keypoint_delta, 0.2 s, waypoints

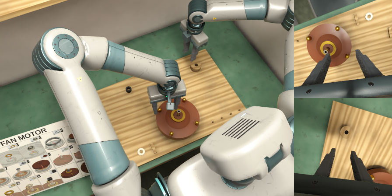R 167 968 714, 0 100 1, 51 1 -86, 44. L 48 950 438, 0 100 0, -97 0 -23, 72. Base. Camera 1128, -2 89 45, 100 3 0

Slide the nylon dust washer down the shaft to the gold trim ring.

R465511435489500489510499504 L451482492506500480492501519 B500500500
